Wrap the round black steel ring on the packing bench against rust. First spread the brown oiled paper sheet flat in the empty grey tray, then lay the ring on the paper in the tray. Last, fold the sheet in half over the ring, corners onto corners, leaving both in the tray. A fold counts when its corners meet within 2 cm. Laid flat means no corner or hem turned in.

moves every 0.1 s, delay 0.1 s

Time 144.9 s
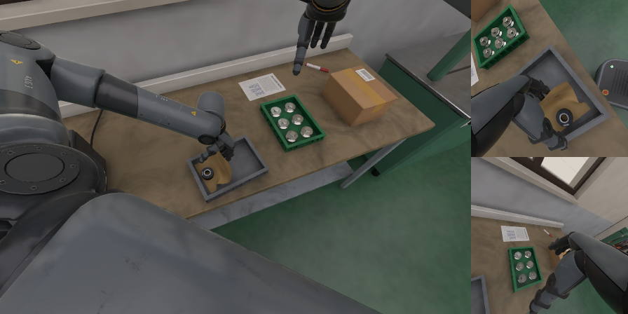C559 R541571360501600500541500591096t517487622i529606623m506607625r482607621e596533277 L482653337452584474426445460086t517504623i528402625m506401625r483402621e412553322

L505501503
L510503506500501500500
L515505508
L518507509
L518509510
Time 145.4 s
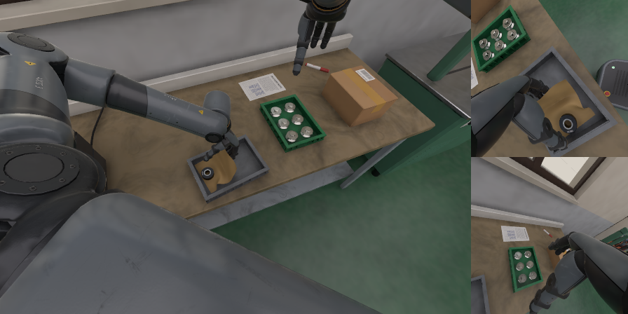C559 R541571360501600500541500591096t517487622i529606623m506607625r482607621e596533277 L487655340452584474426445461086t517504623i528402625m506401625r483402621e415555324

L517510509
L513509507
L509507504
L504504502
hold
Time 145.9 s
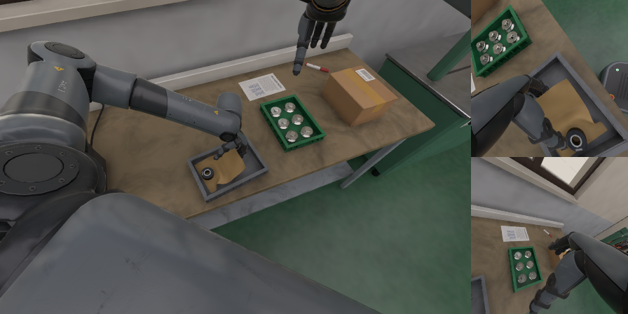C559 R541571360501600500541500591096t517487622i529606623m506607625r482607621e596533277 L494660344452584474426445461086t517504623i528402625m506401625r483402621e423560328

hold
hold
L507492504502497497500t500494500i499506500m500505500r500505500
L512484508504494494500
L508483507505492494500t500494500i499506500m500505500r500505500
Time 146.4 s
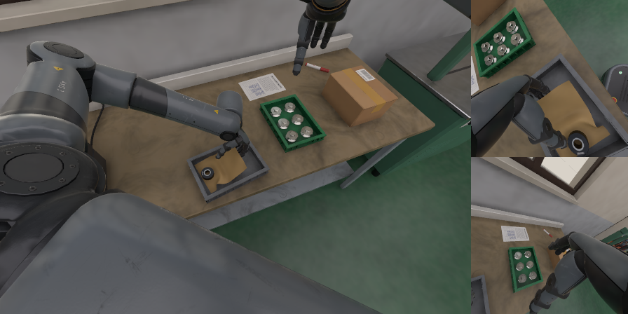C559 R541571360501600500541500591096t517487622i529606623m506607625r482607621e596533277 L496658345455586474426449457079t517501624i528406625m506404625r483405621e423560328

L500487503505490495500t500496500i500504500m500505500r500505500
L494490499506487495500i500502500m500501500r501506500
L489491496507484495500t500492501i500505501m500502500r501507500
L486493495507483496500t500498500i500502500r500502500
L485495494507484496500t500501500i500499500m500502500r500498500
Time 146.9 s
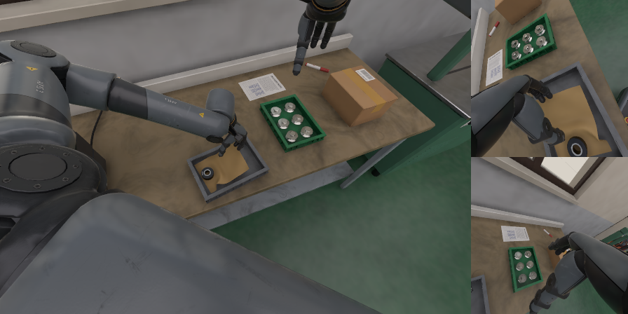C559 R541571360500600500541500591096t517487622i529606623m506607625r482607621e596533277 L495652346470592476435462435066t517493624i527413625m506409625r484414621e415558323

L485499493506484496500i500498500
L486502492506484496500m500501500
L486504492507484496500e486500488
L485506493507483496500
L485507492506483496500
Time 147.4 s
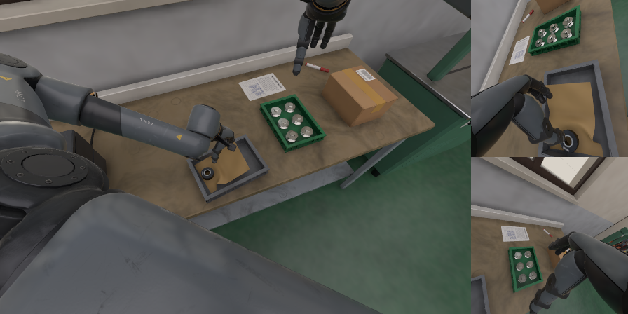C559 R541571360500600500541500591096t517487622i529606623m506607625r482607621e596533277 L487652342484597481456476413068t517495624i527411625m506411625r484411621e405557316

L485507492506484496500
L485507492507484496500
L486507492507483496500
L487508493507483496500
L488509494506485496500
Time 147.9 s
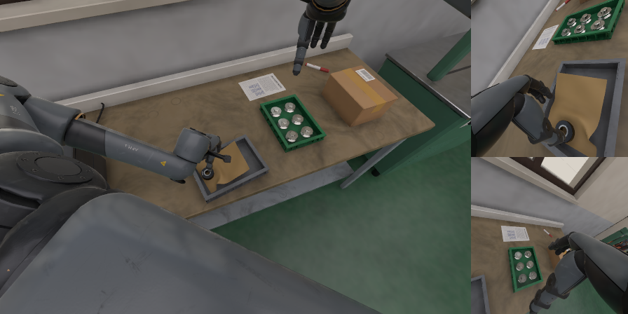C559 R541571360500600500541500591096t517487622i529606623m506607625r482607621e596533277 L479656338496599490485490402068t517495624i527411625m506411625r484411621e399560310

L489514494505489497500
L490519494504492499500
L492521495504494500500
L495520497504496500500e504514500
L497513498502498500500
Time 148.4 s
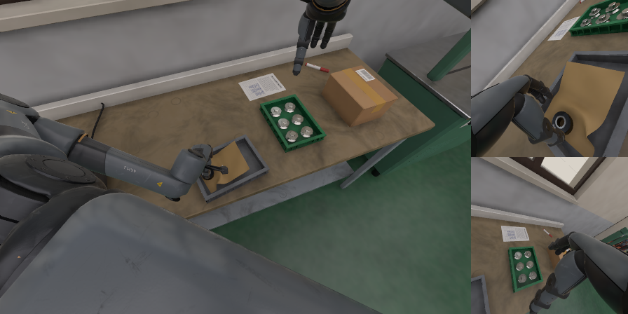C559 R541571360500600500541500591096t517487622i529606623m506607625r482607621e596533277 L474665336500600499503499400068t517495624i527411625m506411625r484411621e398568306

hold
hold
hold
L499509500
L498517500
L498517499
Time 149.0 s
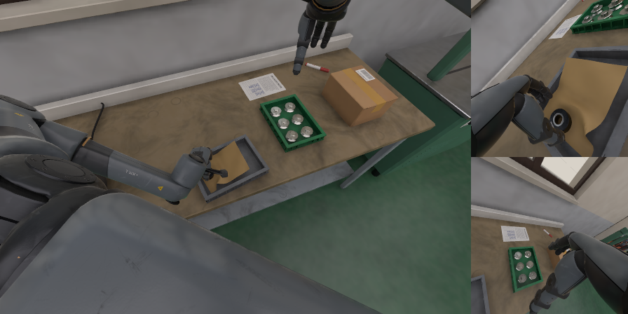C559 R541571360501600500541500591096t517487622i529606623m506607625r482607621e596533277 L473668336500600500504500400068t517495624i527411625m506411625r484411621e399570306

L499514500
L500512500
L501510499
L500506500
hold
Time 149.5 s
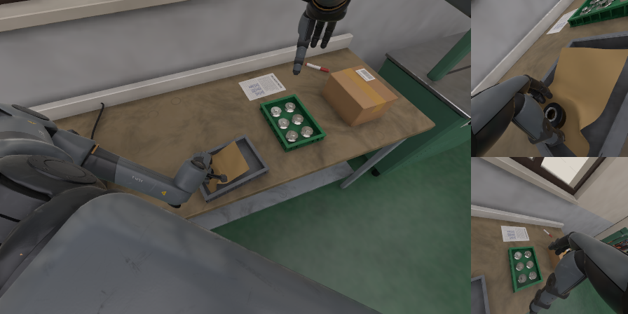C559 R541571360501600500541500591096t517487622i529606623m506607625r482607621e596533277 L473676335500600500504500400068t517495624i527411625m506411625r484411621e401575305

hold
hold
hold
Lt500497500i500502500m500504500r500504500
Lt500496500i500503500m500505500r500505500
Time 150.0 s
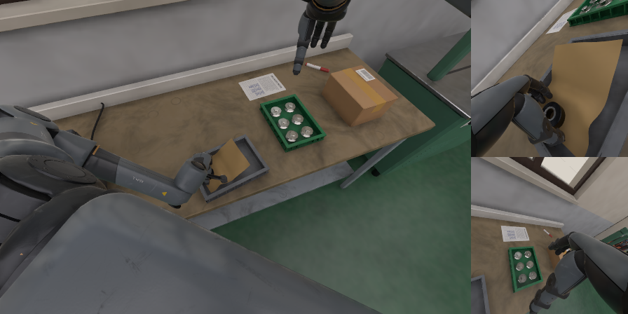C559 R541571360501600500541500591096t517487622i529606623m506607625r482607621e596533277 L473677336500600500504500400068t517495624i527411625m506411625r484411621e401576305

Lt500496500i500503500m500505500r500505500
Lt500496500i500504500m500505500r500505500
Lt500496500i500504500m500505500r500505500
Lt500496500i500504500m500505500r500505500
Lt499496500i500504500m500505500r500505500
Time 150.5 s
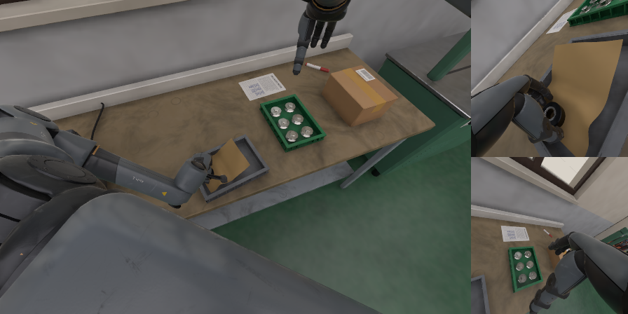C559 R541571360501600500541500591096t517487622i529606623m506607625r482607621e596533277 L473677336500600500504500400056t517490624i527416625m506418625r484419621e401576305

Lt499496500i500504500m500505500r500505500
Lt500501500i500505500m500505500r500505500
Li500505500m500505500r500505500
Li499506500m500505500r500505500
Li499506500m500500499r500505500
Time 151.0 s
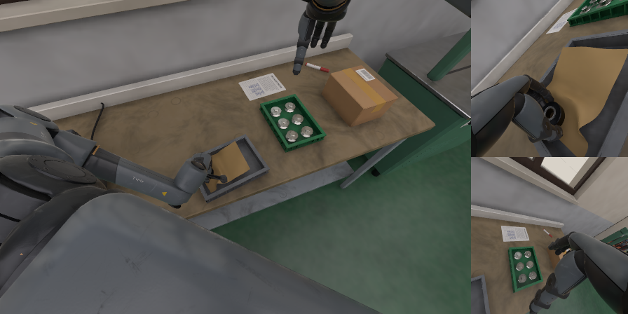C559 R541571360501600500541500591096t517487622i529606623m506607625r482607621e596533277 L473677336500600500504500400047t517488624i526423625m506426625r485426621e401576305

Li499506500m500499500r500505500
Li499506500r500505500
Lt500497500i500503499r500503500
Lt500487499i500505498m500503499
Lt501479497i499509497m500505498
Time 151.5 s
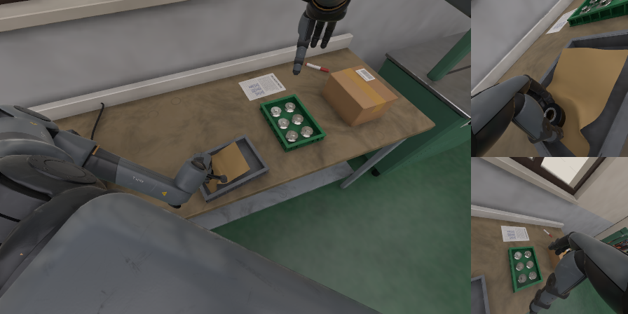C559 R541571360501600500541500591096t517487622i529606623m506607625r482607621e596533277 L473677336500600500504500400045t517490624i526430625m506426625r486434621e401576305

Lt502477496i499512497m500506498
Lt502483498i499511498m500504499
Lt502487498i499510498
hold
hold
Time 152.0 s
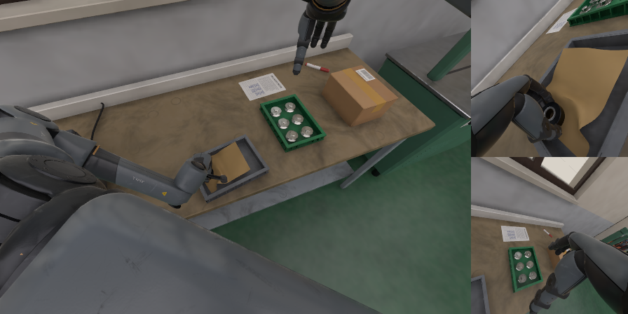C559 R541571360501600500541500591096t517487622i529606623m506607625r482607621e596533277 L473677336500600500504500400041t516486623i526429625m506427624r486434621e401576305

hold
hold
hold
hold
L500495499
L501490499
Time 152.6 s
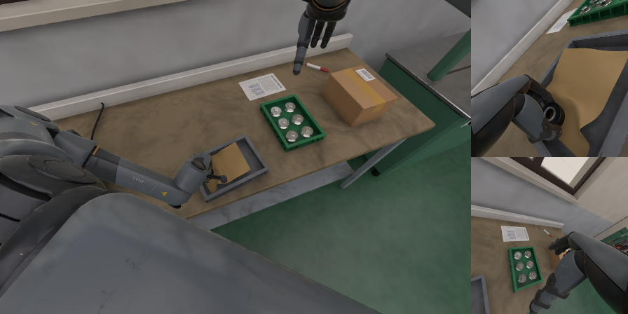C559 R541571360501600500541500591096t517487622i529606623m506607625r482607621e596533277 L473677336500600500504500400041t516486623i526429625m506428624r486434621e401576305

L502488501
L504489501
L505490501t502485498
L505491501499500500500t503483498i499512497m500505499
L503494502t503481498i499513497
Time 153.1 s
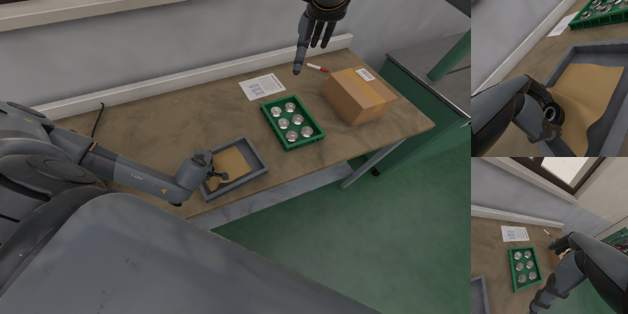C559 R541571360501600500541500591096t517487622i529606623m506607625r482607621e596533277 L474672336500600500504500400041t516486623i526429625m506428624r486434621e400574306

Lt503480497i499514497
Lt502480497
hold
hold
L501502500
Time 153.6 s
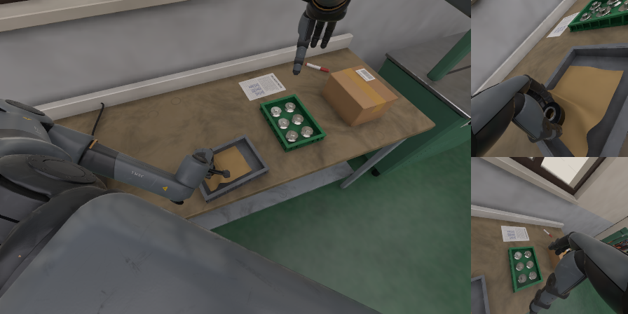C559 R541571360501600500541500591096t517487622i529606623m506607625r482607621e596533277 L475670336500600499504499400041t517485624i526429625m506428624r486434621e400573306

L502506501501500500500
L502507501e505505502
L501507501e504503502
L501506501e503504501
L500506500e502504500
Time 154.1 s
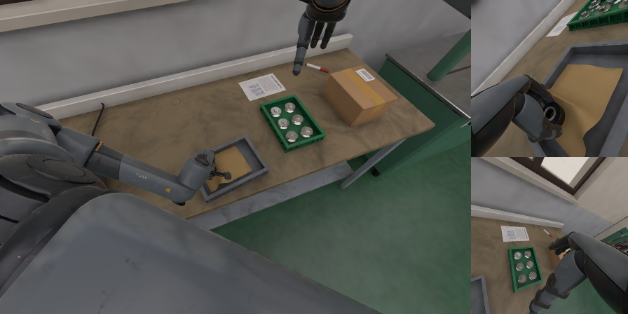C559 R541571360501600500541500591096t517487622i529606623m506607625r482607621e596533277 L476674337500600500504500400041t517485624i526429625m506428624r486434621e402575307

L500505500e502504500
L500505500e502503500
L500503499
hold
hold
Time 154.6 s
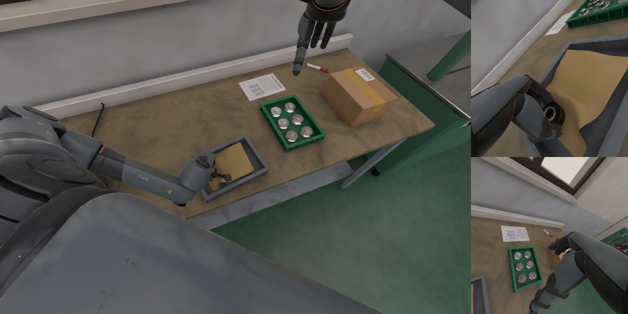C559 R541571360501600500541500591096t517487622i529606623m506607625r482607621e596533277 L476677337500600500504500400041t517485624i526429625m506428624r486434621e403577307

L500499500
hold
hold
hold
hold
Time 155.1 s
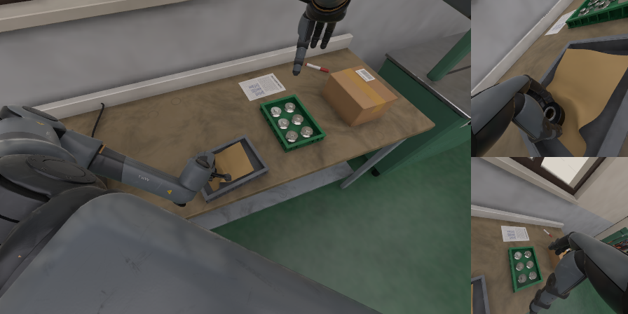C559 R541571360501600500541500591096t517487622i529606623m506607625r482607621e596533277 L476677337500600500504500400041t517485624i526429625m506428624r486434621e403577307

L500495500
L500490500
L502487501
L504487501
L507489502
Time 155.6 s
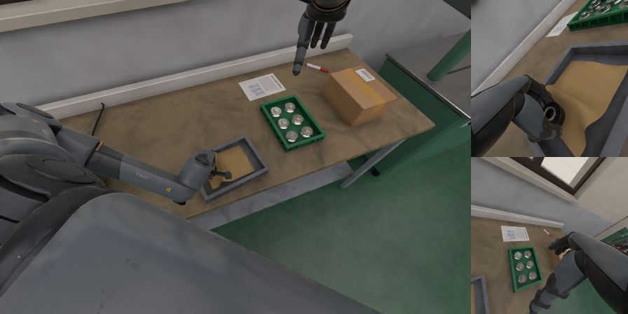C559 R541571360501600500541500591096t517487622i529606623m506607625r482607621e596533277 L476673337500600500504500400041t517485624i526429625m506428625r486434621e402575307

L509493504
L507496503
hold
hold
hold
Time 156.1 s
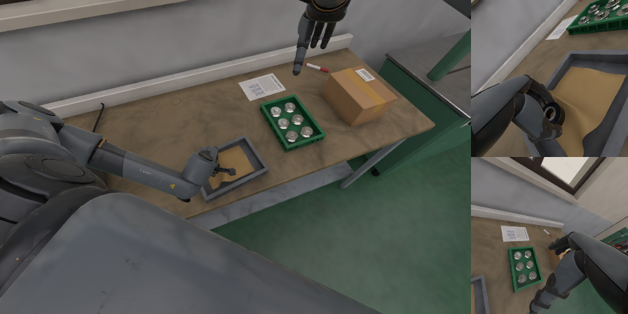C560 R541571360500600500541500591096t517487622i529606623m506607625r482607621e596533277 L479671339500600500504500400041t517485624i526429625m506428625r486434621e403575308

L503499501
L506500503
L506502504
L504505502
L502507501
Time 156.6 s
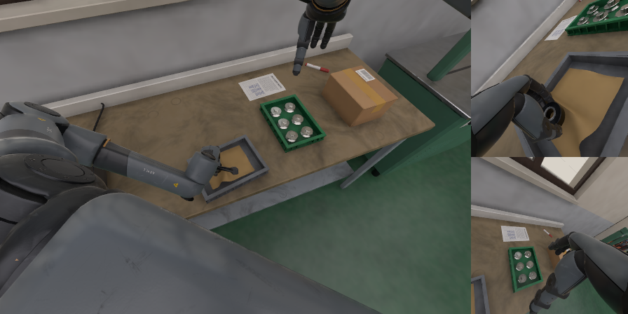C559 R541571360501600500541500591096t517487622i529606623m506607625r482607621e596533277 L481672340500600500504500400041t517485624i526429625m506428625r486434621e404577308

L500507500500500499500
L500506499
L500506499
L500505500
L499504500e502500502
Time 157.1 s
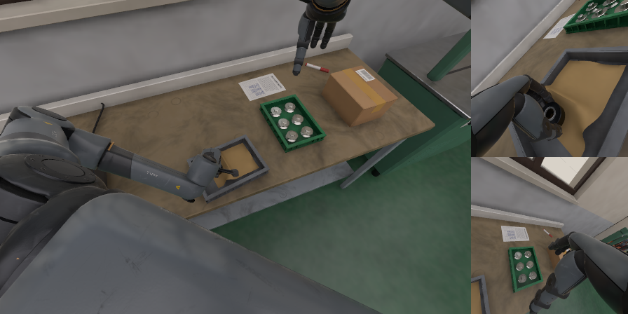C559 R541571360501600500541500591096t517487622i529606623m506607625r482607621e596533277 L481676340501600500504500400041t517485624i526429625m506428625r486434621e406579308

L499503499
L500502500
hold
hold
hold
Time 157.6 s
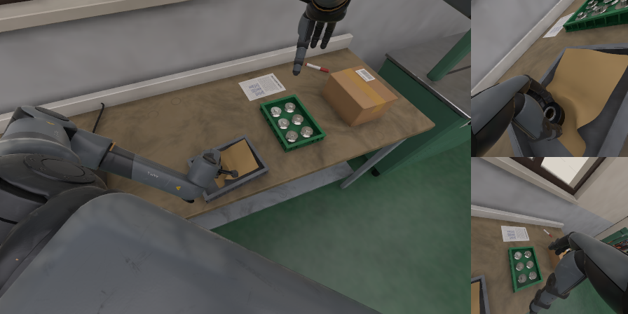C559 R541571360501600500541500591096t517487622i529606623m506607625r482607621e596533277 L481677340501600500504500400041t517485624i526429625m506428624r486434621e406580309

hold
hold
hold
hold
hold
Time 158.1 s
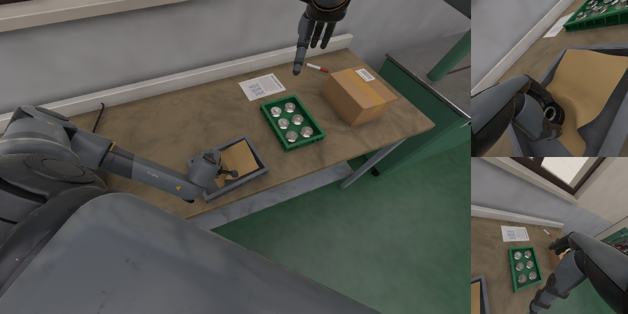C559 R541571360501600500541500591096t517487622i529606623m506607625r482607621e596533277 L481677340501600500504500400041t517485624i526429625m506428624r486434621e406580309

hold
L500495499500500501500
L500490499
L502486501
L504486503
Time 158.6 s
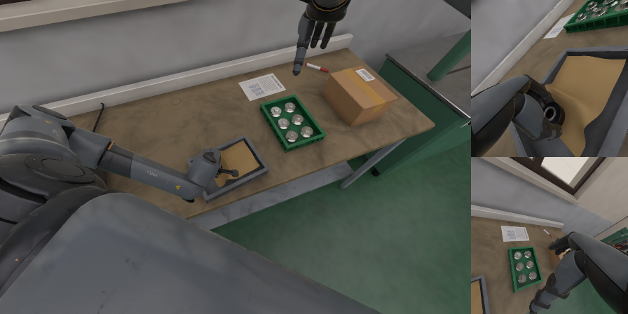C559 R541571360501600500541500591096t517487622i529606623m506607625r482607621e596533277 L481675340500600500504500400041t517485624i526429625m506428625r486434621e406579309

L509488505
L513491507
L516495508
L516499508
L510500505
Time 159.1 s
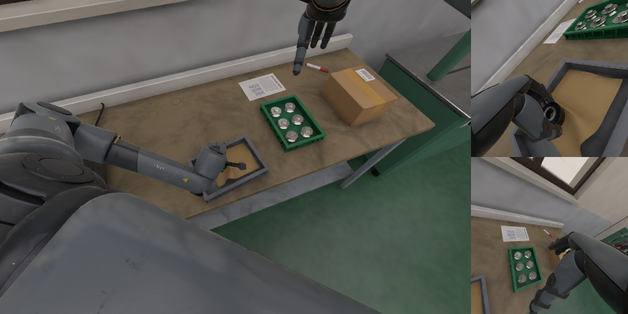C559 R541571360501600500541500591096t517487622i529606623m506607625r482607621e596533277 L487670343500600500504500400041t517485624i526429625m506428625r486434621e408579311

hold
hold
hold
hold
L500503500
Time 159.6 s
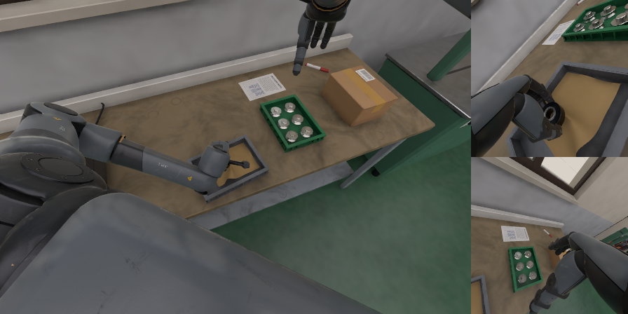C559 R541571360501600500541500591096t517487622i529606623m506607625r482607621e596533277 L489670344500600500504500400041t517485624i526429625m506428625r486434621e410580312

L501507501e503501502
L500508500
L500507499
L499507498
L498505499
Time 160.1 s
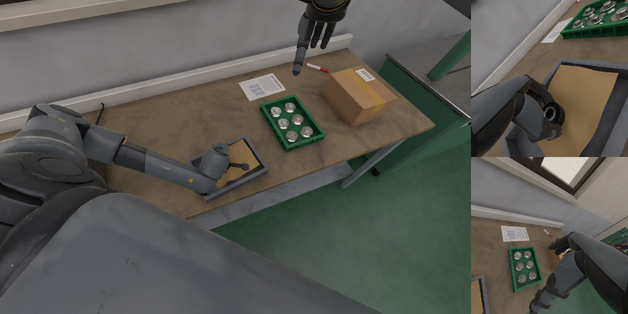C560 R541571360501600500541500591096t517487622i529606623m506607625r482607621e596533277 L489674344500600500504500400041t517485624i526429625m506428625r486434621e411581312

L498505499
L499504499
L499503499
L499502499
hold
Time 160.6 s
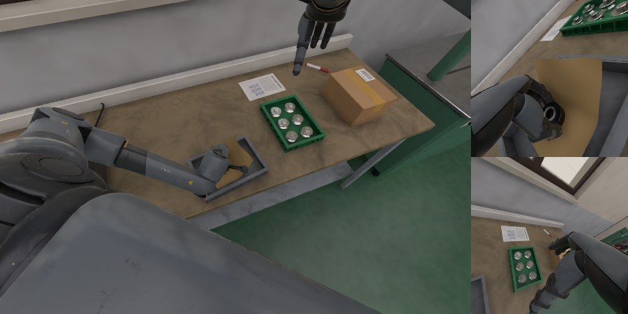C559 R541571360500600500541500591096t517487622i529606623m506607625r482607621e596533277 L488677344500600500504500400041t517485624i526429625m506428625r486434621e411583311

hold
hold
hold
hold
L499499499
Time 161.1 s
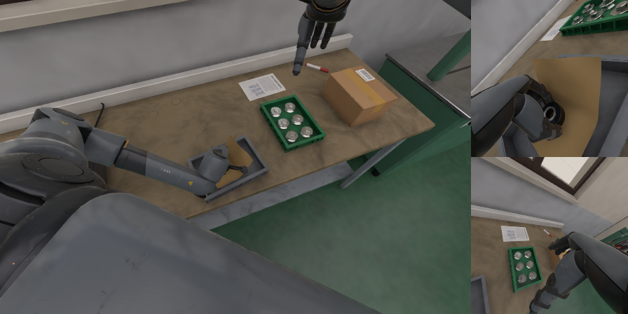C559 R541571360501600500541500591096t517487622i529606623m506607625r482607621e596533277 L488677344500600500504500400041t517485624i526429625m506428624r486434621e411583311

hold
L497498498
L495498496
L494499496
L494500497
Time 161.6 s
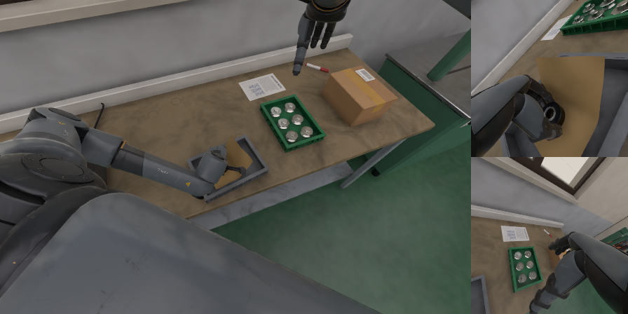C559 R541571360500600500541500591096t517487622i529606623m506607625r482607621e596533277 L486677342500600500504500400041t517485624i526429625m506428625r486434621e410582311

L495500497
L497500498m500506498
hold
hold
L498499499499500500500
